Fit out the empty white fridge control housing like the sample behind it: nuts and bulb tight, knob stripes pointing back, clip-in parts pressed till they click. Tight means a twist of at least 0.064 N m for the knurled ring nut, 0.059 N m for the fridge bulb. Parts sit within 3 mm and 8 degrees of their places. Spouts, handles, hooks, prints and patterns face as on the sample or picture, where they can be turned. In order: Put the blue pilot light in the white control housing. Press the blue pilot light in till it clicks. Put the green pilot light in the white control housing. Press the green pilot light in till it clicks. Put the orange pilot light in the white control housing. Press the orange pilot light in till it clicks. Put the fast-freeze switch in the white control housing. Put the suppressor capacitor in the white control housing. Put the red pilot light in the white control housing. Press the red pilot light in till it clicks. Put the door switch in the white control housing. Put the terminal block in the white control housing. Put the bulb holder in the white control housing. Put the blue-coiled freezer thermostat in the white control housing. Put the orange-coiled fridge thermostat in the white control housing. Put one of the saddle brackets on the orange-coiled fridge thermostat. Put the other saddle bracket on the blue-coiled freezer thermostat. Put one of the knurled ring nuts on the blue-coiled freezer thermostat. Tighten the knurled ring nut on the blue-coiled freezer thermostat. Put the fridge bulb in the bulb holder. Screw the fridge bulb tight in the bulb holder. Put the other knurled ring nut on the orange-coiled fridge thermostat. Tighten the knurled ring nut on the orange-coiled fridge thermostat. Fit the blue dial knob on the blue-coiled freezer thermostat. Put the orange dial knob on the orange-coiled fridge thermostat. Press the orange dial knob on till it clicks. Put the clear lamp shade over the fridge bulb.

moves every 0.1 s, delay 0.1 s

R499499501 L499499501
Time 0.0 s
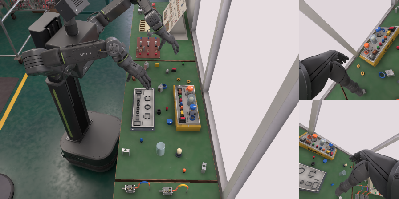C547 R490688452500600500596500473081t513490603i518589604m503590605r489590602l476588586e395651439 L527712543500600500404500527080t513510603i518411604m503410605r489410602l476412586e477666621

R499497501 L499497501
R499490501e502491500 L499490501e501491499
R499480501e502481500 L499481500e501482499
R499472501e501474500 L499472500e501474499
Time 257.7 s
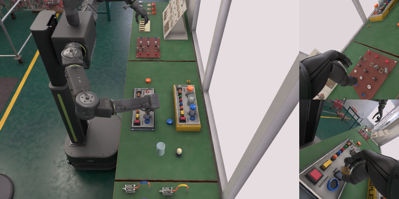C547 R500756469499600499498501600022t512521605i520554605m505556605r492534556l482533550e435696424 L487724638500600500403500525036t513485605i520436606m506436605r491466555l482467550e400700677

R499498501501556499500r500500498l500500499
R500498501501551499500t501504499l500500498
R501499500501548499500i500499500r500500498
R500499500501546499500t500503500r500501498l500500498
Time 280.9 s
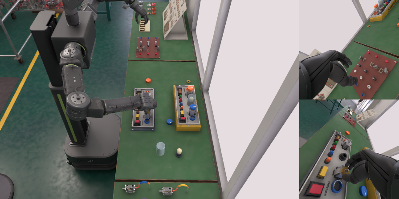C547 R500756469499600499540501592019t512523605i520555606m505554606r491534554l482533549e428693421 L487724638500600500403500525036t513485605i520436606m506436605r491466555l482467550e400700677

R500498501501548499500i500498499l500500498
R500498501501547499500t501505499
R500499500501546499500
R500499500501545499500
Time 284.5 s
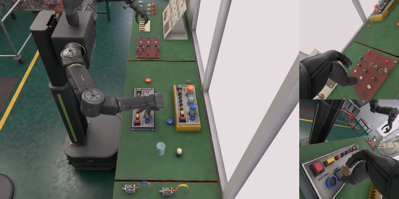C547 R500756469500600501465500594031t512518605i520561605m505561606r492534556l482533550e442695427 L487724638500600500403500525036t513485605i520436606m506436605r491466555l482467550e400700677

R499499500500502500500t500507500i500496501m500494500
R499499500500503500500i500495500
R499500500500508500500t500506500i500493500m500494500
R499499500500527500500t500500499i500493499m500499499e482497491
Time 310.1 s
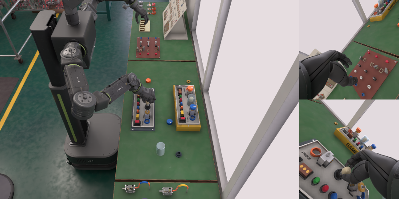C547 R500756486500600500600500502018t512523604i520553605m505553605r492535551l482534546e435695424 L487724638500600500403500525036t513485605i520436606m506436605r491466555l482467550e400699677

hold
hold
hold
hold
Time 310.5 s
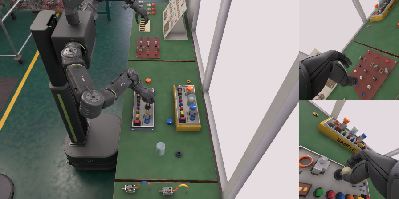C547 R500756486501600500596499473018t512523604i520553605m505553605r492535551l482534546e441696427 L487724638500600500403500525036t513485605i520436606m506436605r491466555l482467550e400699677

Rt501503500i499499500m500498500
Rt500501500i500499500m500499500
R499500500500499500500t500499500i500501500m500501500
R499500500500495500500t500498500i500501500
R500499499500476500500t500498500i500502500m500502500
R500498499500455501500t500497500i500503500m500503500e470490486
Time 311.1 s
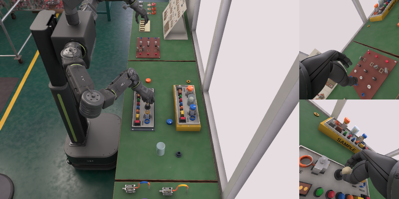C547 R500756486501600500597499475020t512522604i520554605m505555605r492535551l482534546e441696426 L487724638500600500403500525036t513485605i520436606m506436605r491466555l482467550e400699677

R500498499500441500500t500497500i500504500m500504500
R501497500501437500500i500504500m500504500r500500501l500500501
R502497500501438499500r500500502l500499502
R502497500502440499500t501500500l500499502
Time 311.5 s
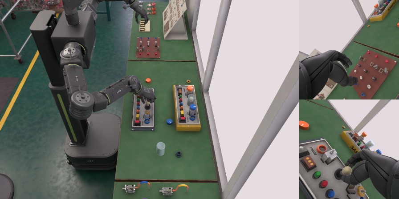C547 R499756486498600499593502536027t512519604i520558605m505558605r492535551l482534546e431693422 L486724638500600500403500525036t513485605i520436606m506436605r491466555l482467550e400699677

R501497501502440499500r500500502l500499502
R500497502502438499500
R498498502502435499500r500500502l500500502
R498499501502433499500
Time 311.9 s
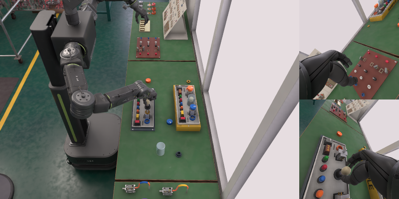C547 R500756486499600499544502590028t513519604i520560605m505560606r492535553l482533549e434693423 L487724638500600500403500525036t513485605i520436606m506436605r491466555l482467550e400699677

R498500500502432500500r500499501e544503523
R499501499501436500500
R499500499500455500500e535497522
Rr500500501
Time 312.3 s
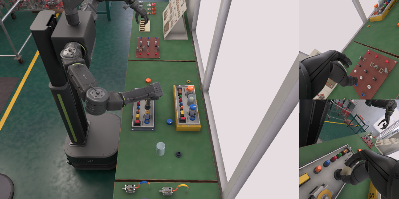C547 R500756486500600501465499594028t513519604i520560605m505560606r492534555l482533550e448694430 L487724638500600500403500525036t513485605i520436606m506436605r491466555l482467550e400699677

R498499499499493500500
hold
R499500499
Rt500503500i500497500m500497500
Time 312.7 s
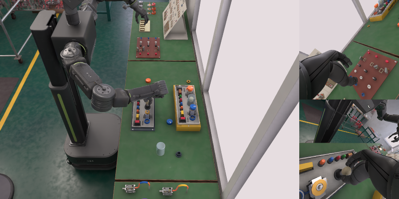C547 R499756486500600501447499585028t513519604i520560605m505560606r492534556l482533550e452693433 L487724638500600500403500525036t513485605i520436606m506436605r491466555l482467550e400699677

Rt500505500i500495500m500494500
R499500500500501500500i500495500
R499500499500503500500t500504500i500495500m500494500
R499499499500508500500t500499500i500495500m500494500
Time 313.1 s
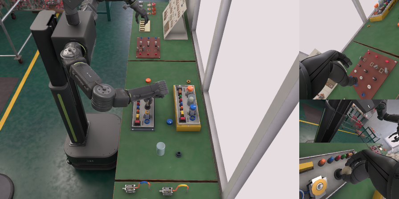C547 R500756486500600500447500585020t513522604i520555605m505555606r492534556l482533550e453694433 L487724638500600500403500525036t513485605i520436606m506436605r491466555l482467550e400699677

R499499500500525500500t500500499i500498500m500498500
R499499500500543500500t500503499m500499498r500500499l501500499
R499499500500554500500r500500498e463497478
R499498500501556499500m500499499l500500498
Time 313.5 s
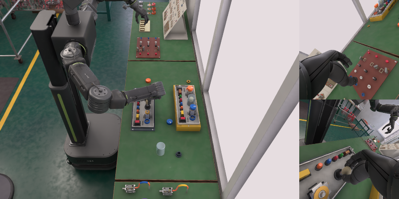C547 R500756486499600500471500596019t512522604i520553606m505553606r492534556l482533550e447694430 L487724638500600500403500525036t513485605i520436606m506436605r491466555l482467550e400699677

R499498501501553499500t501503500r500500498
R499498501501548499500
R499498501501544499500
R499499501501542499500
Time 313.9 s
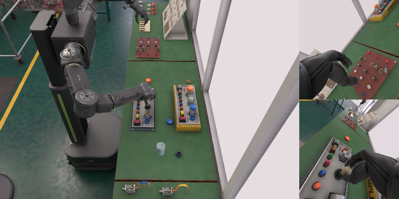C547 R500756486500600499536501593019t512522604i520554606m505554605r492534553l482533548e435693424 L487724638500600500403500525036t513485605i520436606m506436605r491466555l482467550e400699677

R499498501501541500500
R500499500501540500500
R500499500501539500500e500499499
R500499500500540499500
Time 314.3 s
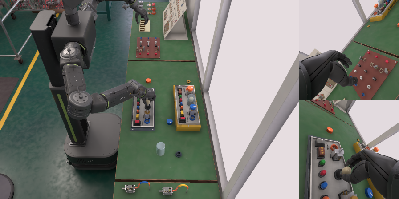C547 R500756486499600500577501564019t512522605i520553606m505554605r492534553l482533548e430693422 L487724638500600500403500525036t513485605i520436606m506436605r491466555l482467550e400699677

R500498500500542499500
R500499500500546499500
R499500500500552499500
R498500500500555499500e539503517
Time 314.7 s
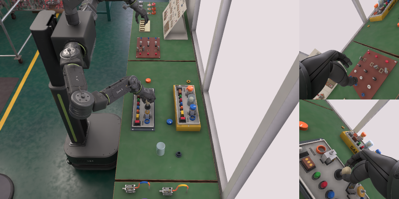C547 R500756486500600500598500519019t512522605i520553606m505554605r492534553l482533548e433693423 L487724638500600500403500525036t513485605i520436606m506436605r491466555l482467550e400699677

R498500500500540499500
R499500500499521499500
hold
hold
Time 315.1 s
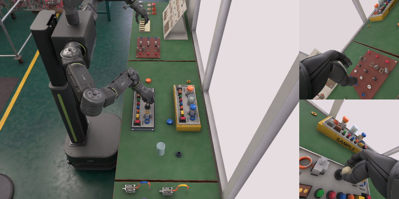C547 R500757486501600500595499469018t512522605i520553606m505554606r492534553l482533548e443694427 L487724638500600500403500525036t513485605i520436606m506436605r491466555l482467550e400699677

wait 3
R499500499
R499501499
hold
hold
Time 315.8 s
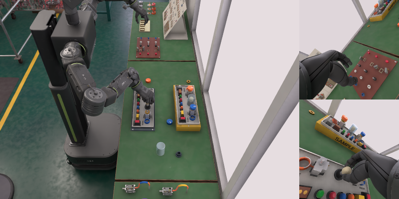C547 R500757486501600500595499468018t512522605i520553606m505554605r492534553l482533548e444694428 L487724638500600500403500525036t513485605i520436606m506436605r491466555l482467550e400699677

hold
Rt501501500m500499500
R499500499501499500500t500499500i500500501m500500501
Ri500501500m500501500
R499500500500495500500t500498500i500502500m500502500
R500499500500475501500t500498500i500503499m500503499
R500498499500452501500t500497500i500504500m500504500
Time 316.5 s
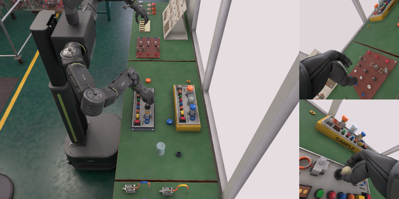C547 R500757486501600500595499470021t512521605i520554606m505555606r492534553l482533548e443694427 L487724638500600500403500525036t513485605i520436606m506436605r491466555l482467550e400699677

R501497499500437500500i500505500m500505500r500500501l500500501
R501496499501434499500r500500502
R502497500501437499500m500502500
R502497501502440498500l501500501
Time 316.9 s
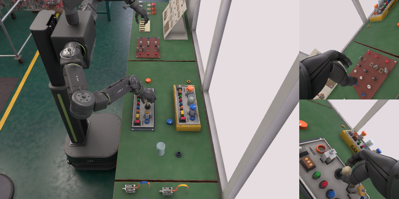C547 R500757486498600499594502534028t512519605i520559606m505560606r492534554l482533549e432693423 L486724638500600500403500525036t513485605i520436606m506436605r491466555l482467550e400699677

R501498501502441499500e512495504 Le502500500
R499497502502440499500
R498498502502436499500
R498498502502432500500
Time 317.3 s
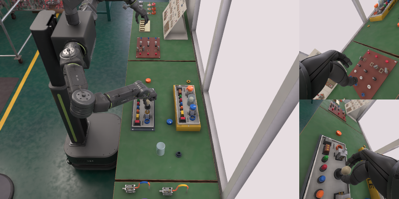C547 R500757486499600499546502589029t512518605i520560606m505560606r492534555l482533550e434691423 L487724638500600500403500525036t513485605i520436606m506436605r491466555l482467550e400699677

R498500500501429500500e548502525
R499501499501430500500
R499501499501448500500e539497525
R499500499500472501500
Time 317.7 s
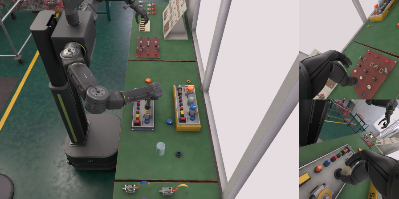C547 R500757486500600500465500594029t512518605i520560606m505560606r492534555l482533550e449692431 L487724638500600500403500525036t513485605i520436606m506436605r491466555l482467550e400699677

R498499499
hold
R498499499500499500500
hold
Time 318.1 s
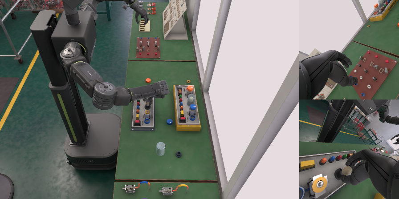C547 R500757486499600500443499582029t512518605i520560606m505560606r492534555l482533550e454692435 L487724638500600500403500525036t513485605i520436606m506436605r491466555l482467550e399699677

R500500500
Rt500503500i500497500m500498500
R499500500500501500500t500506500i500493500m500494500
hold
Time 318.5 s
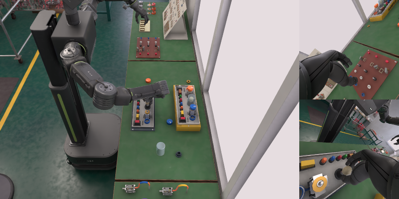C547 R500757486499600501442499582029t512519605i520560606m505560606r492534555l482533550e454692435 L487724638500600500403500525036t513485605i520436606m506436605r491466555l482467550e400699677

R499499500500503500500t500505500i500493500m500494500
R499499500500505500500t500505500i500493500m500494500
R499499500500521500500t500502499i499497499m500498499
R499499500500541500500t500503499r500500499
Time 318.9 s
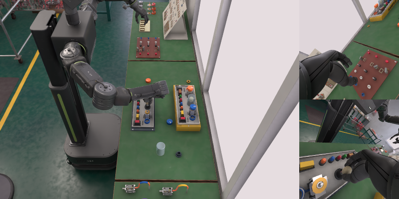C547 R500757486499600500445499584018t512523605i521553606m505554606r492534555l482533550e454692434 L487724638500600500403500525036t513485605i520436606m506436605r491466555l482467550e400699677

R499499499500555499500t501503499l500500499
R499499500500559499500r500500498e460497477
R499498500501555499500
R499498501501550500500
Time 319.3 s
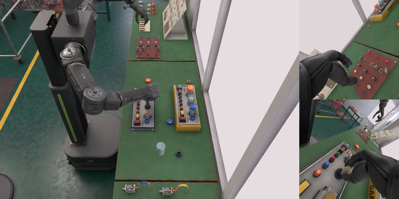C547 R500757486500600499499501600018t512523605i520554606m505554605r492534554l482533549e442692427 L487724638500600500403500525036t513485605i520436606m506436605r491466555l482467550e400699677

R499499501501545500500
R500498501501542499500
R500498500501541499500
R500498500501540499500
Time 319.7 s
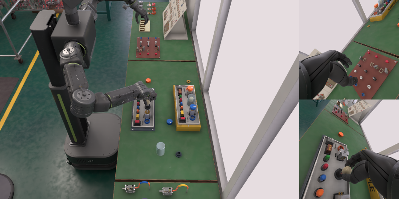C547 R500757486500600500555501584018t512523605i520554606m505554605r492534553l482533549e433691423 L487724638500600500403500525036t513485605i520436606m506436605r491466555l482467550e399698677

R500499500501540500500
R500499500500540500500e503501500
R500498500500542499500
R500498500500545499500
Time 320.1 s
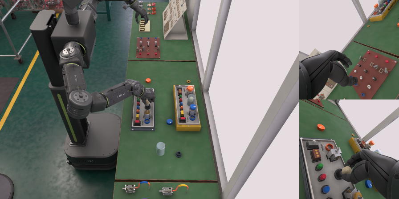C547 R500757486499600500588501548018t512523605i520554606m505554605r492534553l482533549e431692422 L487724638500600500403500525036t513485605i520436606m506436605r491466555l482467550e400698677

R500499499500552499500e529500510
R499500499500557499500
R499500500500545499500
R499500500499526499500
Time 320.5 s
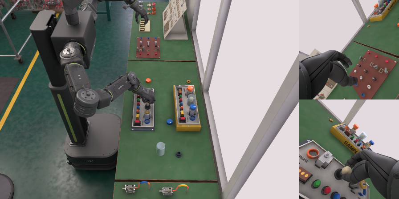C547 R500757486500600501599500489018t512523605i520553606m505554605r492534553l482533549e439692425 L487724638500600500403500525036t513485605i520436606m506436605r491466555l482467550e400699677

hold
hold
hold
R499500499500499500500
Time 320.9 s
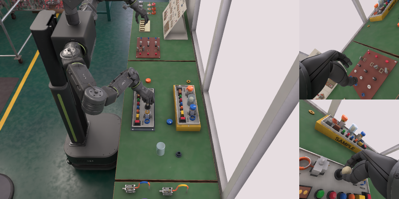C547 R500757486501600500594499467018t512523605i520553606m505554605r492534553l482533549e444692428 L487724638500600500403500525036t513485605i520436606m506436605r491466555l482467550e400699677

Rt500501500i500499500m500499500
R499500500500499500500t500499500i500501500m500501500
R499500500500495501500
R500499500500477501500t500498500i500502500m500503500
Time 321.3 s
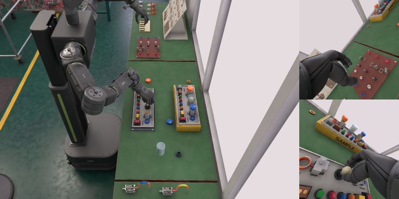C547 R500757486501600500595499468019t512522605i520554606m505554605r492534553l482533549e444692428 L487724638500600500403500525036t513485605i520436606m506436605r491466555l482467550e400699677

R500498499500457501500t500497500i500503500m500503500
R500497499500445500500t500495500i500505500m500505500
R500497499501441499500t500497500i500505500r500500501l500500501e470494488 Le502500500
R501498499501443499500t501499500r500500502
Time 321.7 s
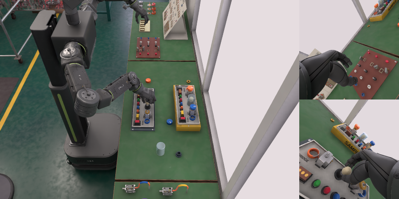C547 R500757486499600499600501509026t512519605i520557606m505558605r492534553l482533549e436692424 L487724638500600500403500525036t513485605i520436606m506436605r491466555l482467550e400699677

R502498500501446499500
R501498501501447499500l500500501
R500498501501447499500t500501500
R499498501502445499500
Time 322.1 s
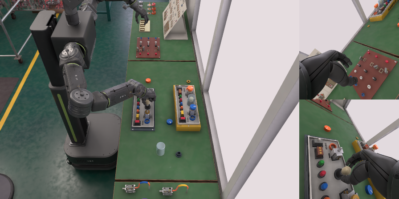C547 R500757486499600499571502570030t513518605i520560606m505560605r492534555l482533550e432690423 L487724638500600500403500525036t513485605i520436606m506436605r491466555l482467550e400699677

R498499501502442500500
R497499501502440500500
R498500501501438500500e540501522
R498500500501437500500
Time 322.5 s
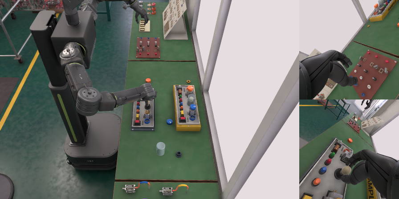C547 R500757486499600500509500600029t513519605i520560606m505560605r492534555l482533550e441691426 L487724638500600500403500525036t513485605i520436606m506436605r491466555l482467550e400699677

R499501499500440500500e543497530
R499500499500458500500
hold
R498500499499493500500
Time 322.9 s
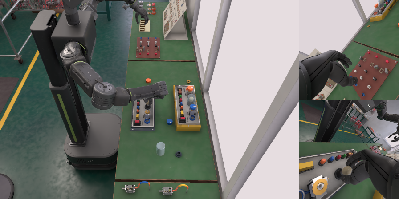C547 R500757486500600501443499582029t513519605i520560606m505560605r492534555l482533550e454691435 L487724638500600500403500525036t513485605i520436606m506436605r491466555l482467550e399699677

R498500499
hold
Rt500504500i500496500m500497500
R499500500500501500500t500506500i500493500m500495500
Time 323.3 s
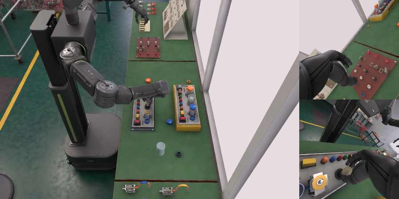C547 R500757486500600500438500579029t513519605i520560606m505560605r492534555l482533550e456690436 L487724638500600500403500525036t513485605i520436606m506436605r491466555l482467550e399699677

Rt500506500m500495500
R499499499500503500500t500506500i500493500m500495500
R499499499500508500500t500501499i500493499m500495500
R499499500500527500500t500503499i500497499m500499500
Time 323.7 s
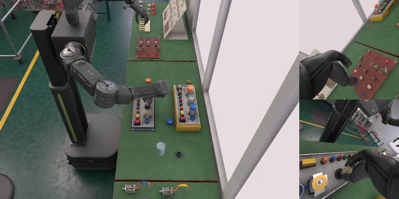C547 R500757486499600500439500579019t512523605i520554606m505555605r492534555l482533550e455691436 L487724638500600500403500525036t513485605i520436606m506436605r491466555l482467550e399699677

R499499500500547500500t501505499i499497499m500499499l500500499e469497478 Le502499500
R499499500500559500500r500500499
R499498500501561499500r500500498l500500498
R499498501501556499500
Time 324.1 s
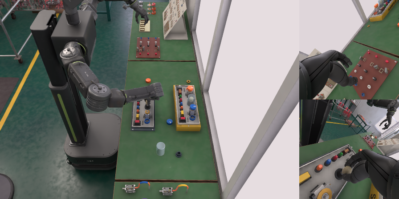C547 R500757486499600499481501598018t512524605i520554606m506555605r492534555l482533549e447690429 L487724638500600500403500525036t513485605i520436606m506436605r491466555l482467550e399699677

R499498501501551499500
R499498501501546499500
R500498501501543499500
R500498501501542499500
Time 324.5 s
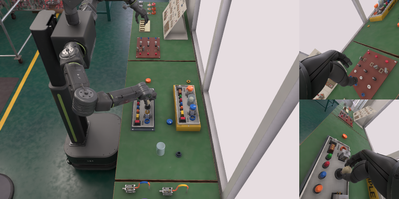C547 R500757486500600499545501589018t512524605i520554606m506555605r492534553l482533548e435690424 L487724638500600500403500525036t513485605i520436606m506436605r491466555l482467550e400699677

R500498500501541500500
R501498500501541500500
R501498500501541499500
R501498500500545499500
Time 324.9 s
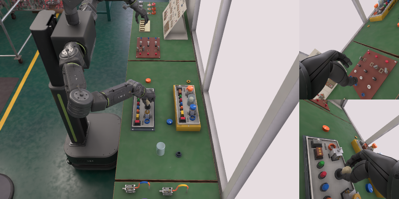C547 R500757486499600500583501556018t512523605i520553606m506555605r492534553l482533548e431690422 L487724638500600500403500525036t513485605i520436606m506436605r491466555l482467550e400699677

R500498499500550499500
R500500500500557499500e535501513
R499501500500559499500e544497522
R499500500499543499500
